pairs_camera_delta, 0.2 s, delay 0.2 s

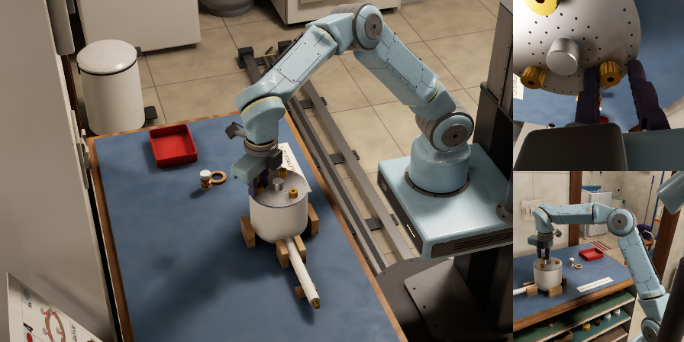R 12 24 1787, 2 78 63, -60 51 -62, 26. Camera 2172, -3 -78 -62

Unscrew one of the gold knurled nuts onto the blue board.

position x=+6 y=+4 z=-5 rotation rx=+1.2 ry=+37.0 rz=+29.3
